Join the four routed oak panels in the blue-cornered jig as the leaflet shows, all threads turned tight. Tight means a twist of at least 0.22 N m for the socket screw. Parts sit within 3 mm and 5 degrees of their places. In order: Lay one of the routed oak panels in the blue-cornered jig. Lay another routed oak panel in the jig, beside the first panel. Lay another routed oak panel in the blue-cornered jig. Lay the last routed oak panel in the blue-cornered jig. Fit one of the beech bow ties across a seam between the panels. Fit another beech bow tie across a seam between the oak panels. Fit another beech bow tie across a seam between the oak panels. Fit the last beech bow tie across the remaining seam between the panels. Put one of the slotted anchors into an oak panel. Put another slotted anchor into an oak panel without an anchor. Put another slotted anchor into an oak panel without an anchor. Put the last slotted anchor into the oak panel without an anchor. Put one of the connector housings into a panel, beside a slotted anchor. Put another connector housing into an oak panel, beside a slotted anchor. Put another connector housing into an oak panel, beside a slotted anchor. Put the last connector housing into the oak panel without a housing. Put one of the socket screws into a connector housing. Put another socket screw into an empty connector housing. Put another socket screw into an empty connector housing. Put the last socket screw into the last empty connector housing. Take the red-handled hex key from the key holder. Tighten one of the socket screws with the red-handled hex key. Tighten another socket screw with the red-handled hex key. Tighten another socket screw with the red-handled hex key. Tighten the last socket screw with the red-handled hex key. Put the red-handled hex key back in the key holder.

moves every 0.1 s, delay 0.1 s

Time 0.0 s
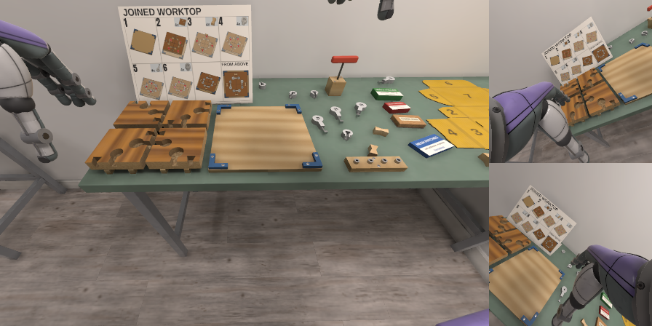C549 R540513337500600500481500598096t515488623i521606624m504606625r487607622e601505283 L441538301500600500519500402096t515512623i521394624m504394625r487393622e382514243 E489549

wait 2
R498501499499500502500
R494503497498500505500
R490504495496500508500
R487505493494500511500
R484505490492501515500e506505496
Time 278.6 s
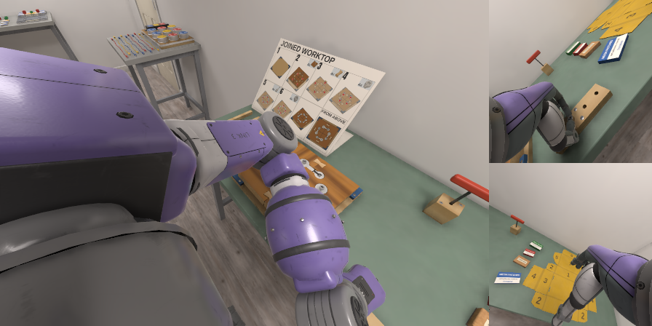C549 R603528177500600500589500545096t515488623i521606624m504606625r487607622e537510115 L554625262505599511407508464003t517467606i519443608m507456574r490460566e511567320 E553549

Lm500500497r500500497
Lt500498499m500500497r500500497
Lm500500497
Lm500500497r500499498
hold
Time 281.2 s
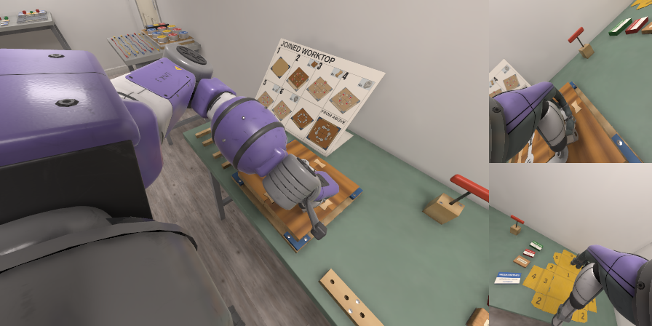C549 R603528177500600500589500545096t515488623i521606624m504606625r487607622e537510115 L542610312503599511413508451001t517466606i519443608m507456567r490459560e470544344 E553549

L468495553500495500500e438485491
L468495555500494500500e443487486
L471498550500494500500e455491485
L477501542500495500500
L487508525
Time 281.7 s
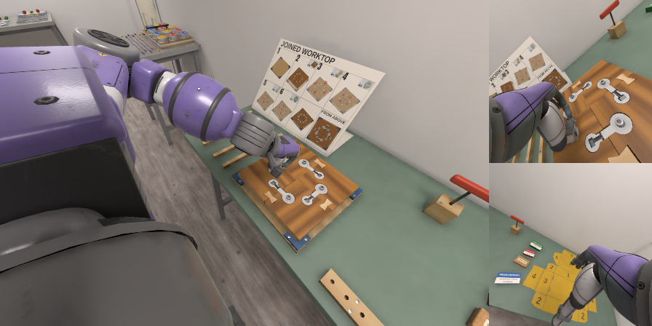C549 R603528177500600500589500545096t515488623i521606624m504606625r487607622e537511115 L527608340502599511419508442001t517466606i519443608m507456567r490459560e438537339 E553549

L494513511
L498510503
hold
hold
hold
hold
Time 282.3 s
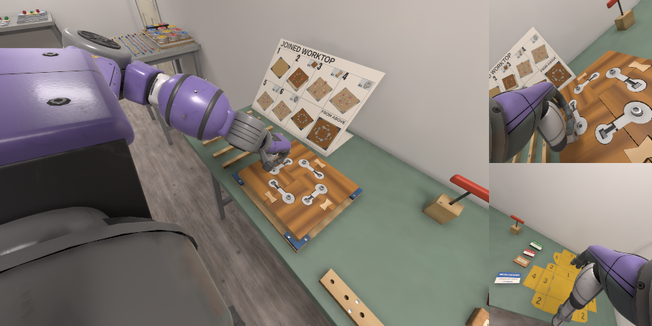C549 R603528178500600500589500545096t515488623i521606624m504606625r487607622e537511115 L524612344502599512419508442001t517466606i519443608m507456567r490459560e434537337 E553549

L499505499
L498510499
L499511499
L499509500
L499508501
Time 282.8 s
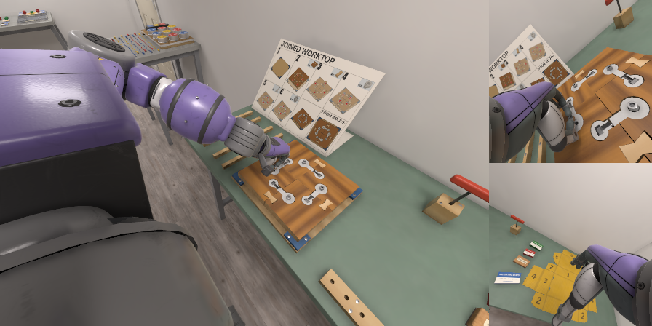C549 R603528178500600500589500545096t515488623i521606624m504606625r487607622e537511115 L524616344502599512419508442001t517466606i519443608m507456567r490459560e435537338 E553549

L500507500
L500504500
L500501500
hold
hold
Re504505500
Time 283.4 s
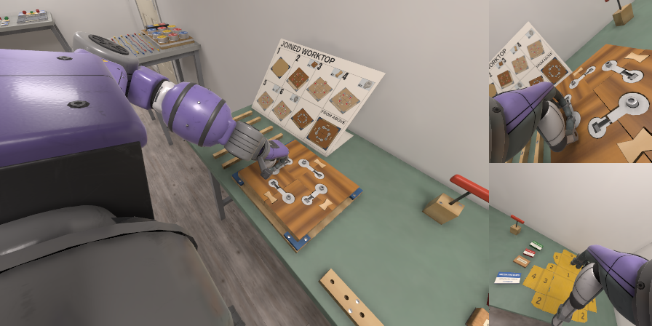C549 R603528178500600500589500545096t515488623i521606624m504606625r487607622e537511115 L523618344502599512419508442001t517466606i519443608m507456567r490459560e436538338 E553549

Re512515499
Re519521499
Re520522500
Re520520502
Re519519503
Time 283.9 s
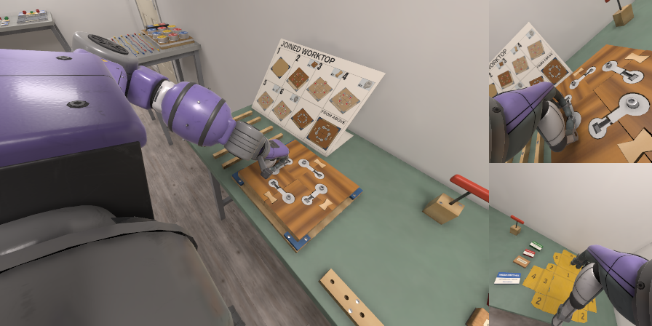C549 R603528177500600500589500545096t515488623i521606624m504606625r487607622e544518114 L523618344502599512419508442001t517466606i519443608m507456567r490459560e436538338 E553549

R500499500t500502501i500498501m500498500r500498500e517517503 Lt501499499r500500499
R500494500t500507501i500493501m500492500r500492500e516508505 L500501500i500501500
R500488502t500511501i500489501m500488500r500488500 Lt500501500i500499500r500500501
R503492515t500512500i500487500m500488500r500488500 L500502500r500500501
R508501531500499500500t500512500i500489500m500488500r500488500 Lt499503500i500498499
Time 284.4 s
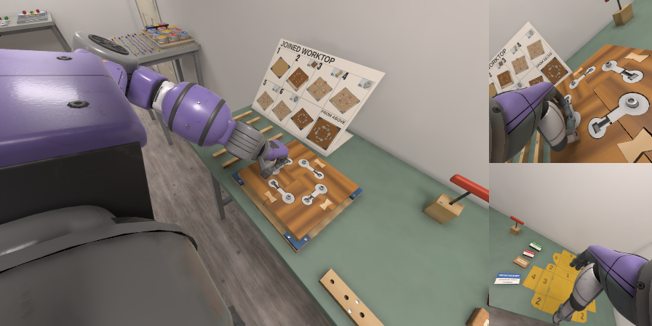C549 R603525178500600500589500545089t515495624i521598626m504599625r488599622e553524116 L523618344502599512419508442002t518466606i519442609m507456567r490459559e436538338 E553549

R512513544500498500500t500513500i500489500m500488500r500488500 Lt500503501i500498500
R513521551500498500500t500514500i500488500m500488500r500488500 Lt500505501i500494500m500500501
R513524553500498500500t500513500i500488500m500488500r500488500 L500499500t500504500i499493500m500500504r500501503
R512525555500498500500t500511500i500488500m500488500r500488500 L500497500t500502499m500500505r500501504
R513525556500498500500t500501500i500498500m500499500r500494500 L500491500m499500505r500501505
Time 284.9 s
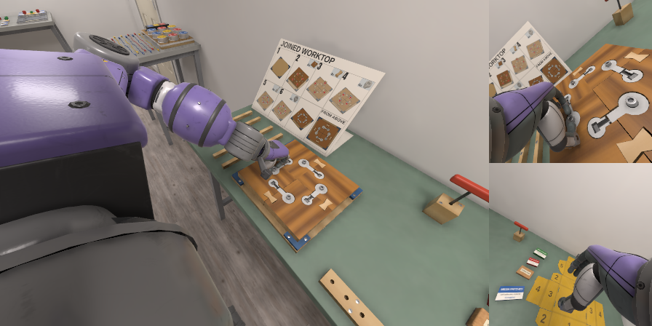C549 R609532200500600500588500547049t515515624i521579625m504580625r488580622e573526128 L523618344501599512419508442010t518472607i519436608m507456568r490459561e436538338 E553549

R513525555501497499500t501515497i500491498m500496499r500496500e536514542 L500484501
R513525553t500501500i500497500m500497500r500498500e529513540 L497473503m500500502
R512524553500498500500t500502500 L494461505499500501500
R513524554500498500500t500510498i500493499m500496499 L491450508498500501500m500500501
R514525554501498499500t500499501i500501500m500499500 L489445510
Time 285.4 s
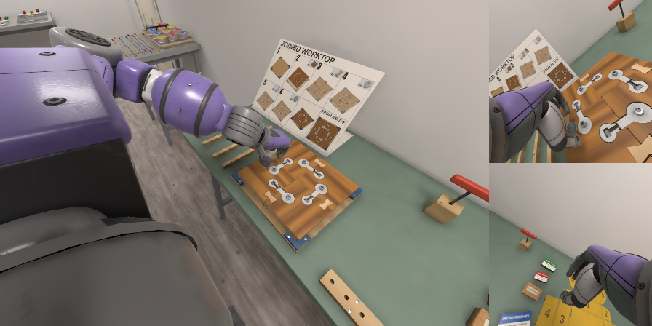C549 R616544227500600500586500550032t515525624i521570625m504572625r488572622e593534152 L522609345501599511419508441012t518472606i518434608m506457573r490460565e431535336 E553549

R513525553501498499500 L488442511498500500500
R513524552500498499500 L488442510497500500500
R513524553500498499500 L487441511497499500500
R514524553501498500500t500499500 L488442511497499501500e495499497
R514525553501498500500e502507543 L488441511497500501500e501500501
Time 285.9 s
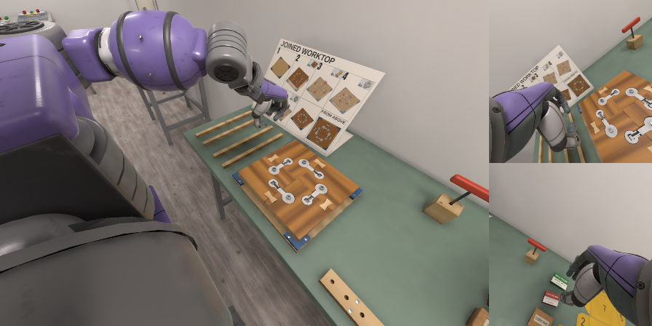C549 R624559260500600499584501554033t515523625i521571625m504571625r488571622e601542178 L516575351501600507420505441012t518472606i518434608m506457574r490460565e420531329 E553549

R514525553500498499500 L488441511497500501500
R515523554501498499500 L488439511497500500500
R515525553501498499500 L489445511
R515524553501498499500 L490448510498500501500
R514524552501498499500 L491455508498499501500
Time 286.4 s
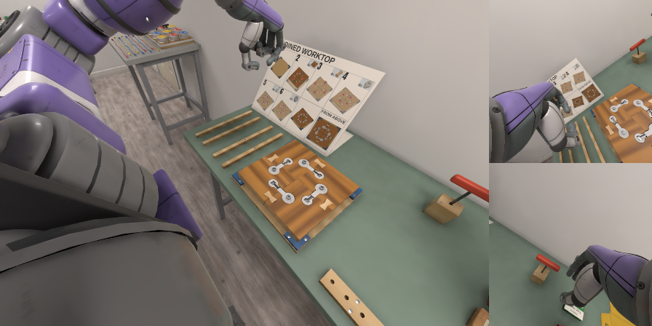C549 R631573289499600500582501557034t515523625i521571625m504571625r488571622e600546204 L509542357501600503420502441012t518472606i518434608m506457574r490460565e423528331 E553549

R513524547501498499500 L493465506
R511523537 L495479504499500500500
R508521522500499499500 L498489502
R505517508
R503511501
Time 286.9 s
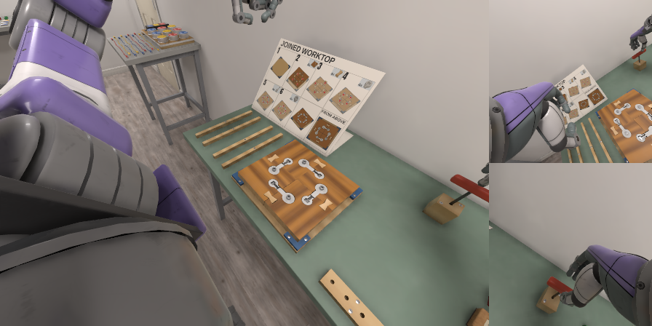C549 R636585311499600499580501560034t515523625i521571625m504571625r488571622e592546226 L505526360500600500420500440012t518472606i518434608m506457574r490460565e429524334 E553549

hold
L500500500
hold
R501500500
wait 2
R501503500501501500500
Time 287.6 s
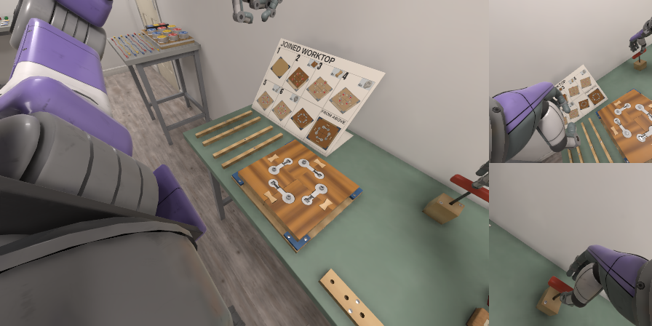C549 R637588312500600500580500560034t515523625i521571625m504571625r488571622e591547227 L506526360500600500420500440012t518472606i518434608m506457574r490460565e429524334 E553549

R502507501501502500500
R502512501
R501514502500501500500
R500514501
R500510500
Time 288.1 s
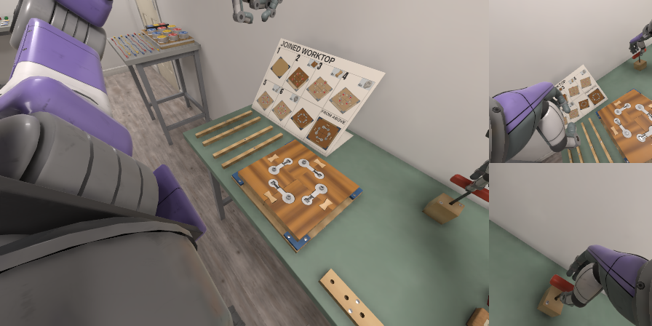C549 R637593313500600500582500558034t515523625i521571625m504571625r488571622e590549228 L506526360500600500420500440012t518472606i518434608m506457574r490460565e429524334 E553549

R500505500
hold
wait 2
Rt500506500i500495500m500495500r500495500
hold
Rt500506500i500495500m500495500r500495500
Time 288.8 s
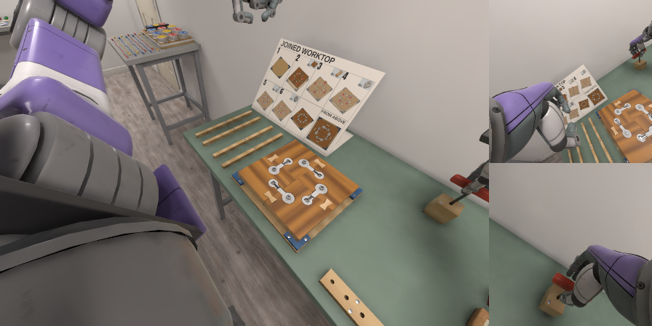C549 R637595313500600501582500558032t515524625i521570625m504570625r488570622e590551228 L506526360500600500420500440012t518472606i518434608m506457574r490460565e429524334 E553549

Rt500505500i500495500m500495500r500495500
Rt500505500i500495500m500495500r500495500
Rt500505500i500495500m500495500r500495500
Rt500503500i500495500m500495500r500495500
Rt500504498i500498499m500499499r500495500
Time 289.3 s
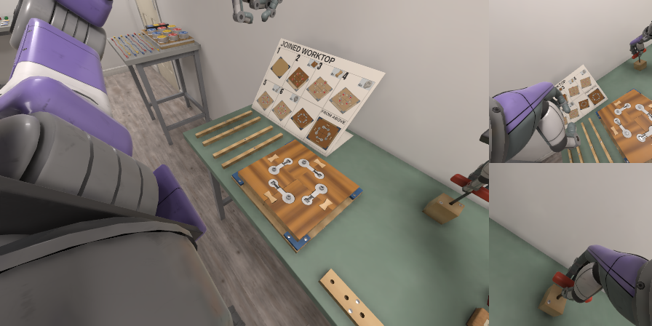C549 R637595313500600501582500558016t515531625i521562626m504562626r488562622e590551228 L506526360500600500420500440012t518472606i518434608m506457574r490460565e429524334 E553549

Rt500511496i500496498m500499498
Rt501518494i500493497m500498498r500498499
Rt501519494i499491497m500496499r500497499
hold
Rt500517495i499490497
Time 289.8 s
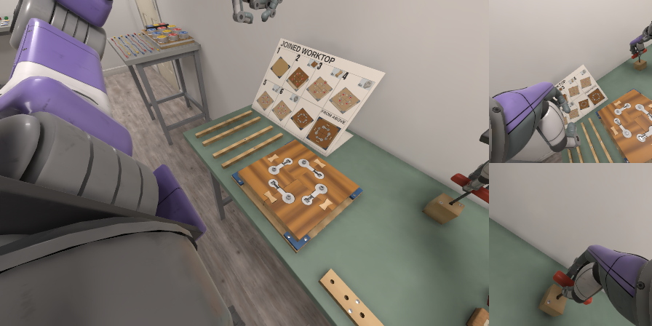C549 R637595313500600500582500558013t516533624i521562625m504561625r487559622e590551228 L506526360500600500420500440012t518472606i518434608m506457574r490460565e429524334 E553549

hold
hold
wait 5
R500496500
R500492500t499516494r501496499
R500489500e503492499
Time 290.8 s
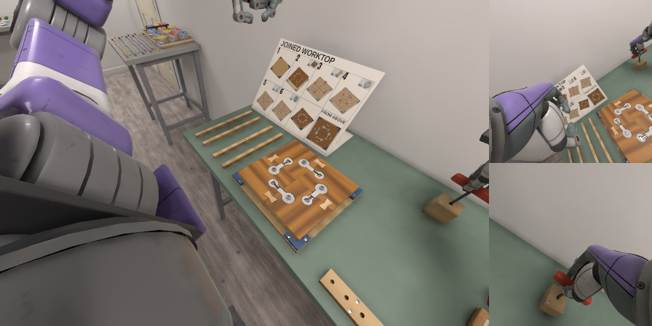C549 R637595313500600500582500558013t516533625i520562625m504561625r487558622e590550228 L506526360500600500420500440012t518472606i518434608m506457574r490460565e429524334 E553549

R500490500
R500489500
R500489500
R500489500
R500490500
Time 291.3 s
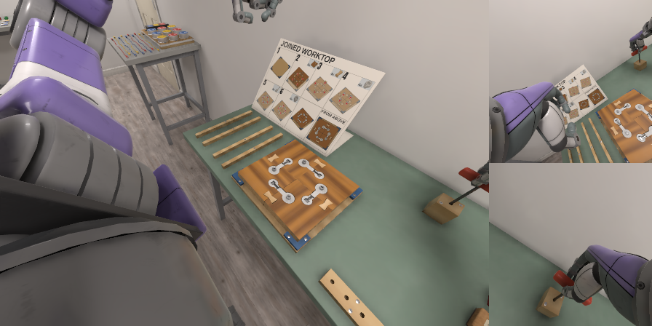C549 R637589313500600501582500558013t516533624i520562625m504560625r488558622e591547228 L506526360500600500420500440012t518472606i518434608m506457574r490460565e429524334 E553549

R500489500
R500489500
R500489500t498516494
R499489500
R499485500
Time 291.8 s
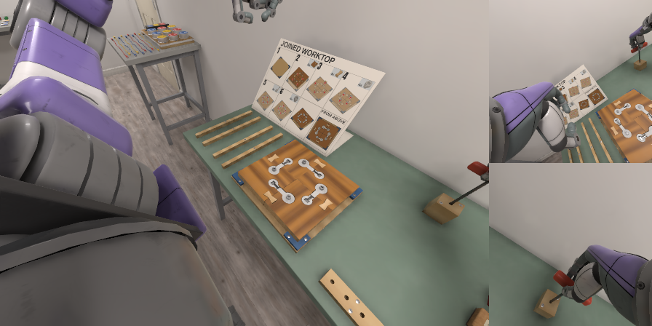C549 R638584312500600500582500558013t516533624i520562625m504560625r488558622e591544228 L506526360500600500420500440012t518472606i518434608m506457574r490460565e429524334 E553549

R500479500
R500471500
R500467500
R500471500
R500480500
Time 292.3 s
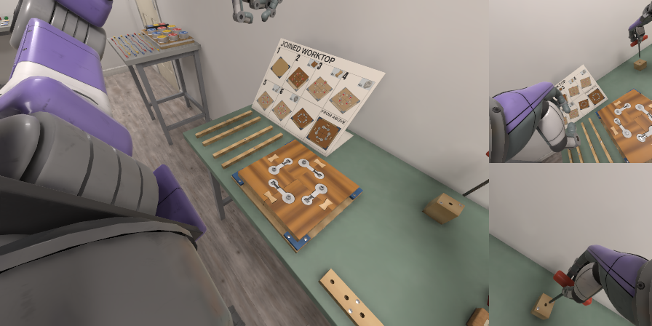C549 R637570312500600501582500558013t516533624i520562625m504560625r488558622e592538229 L506526360500600500420500440012t518472606i518434608m506457574r490460565e429524334 E553549

R500490500
hold
hold
hold
Rt497516495r500496498 B500502500
B499505500
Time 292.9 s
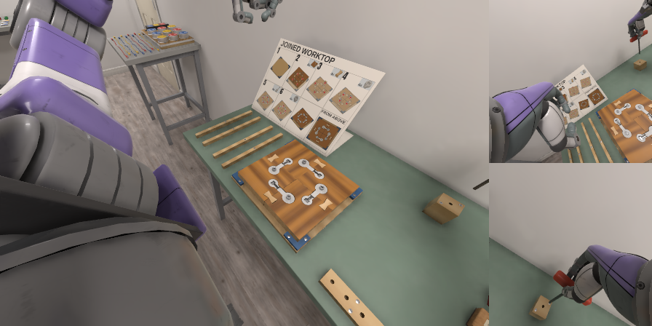C549 R637565313500600501582500558013t516533624i520562625m504560625r488558622e591535230 L506526360500600500420500440012t518472606i518434608m506457574r490460565e429524335 E553549

B498509500
B497512500
B497516500
R500500500 B497519500
B496523500
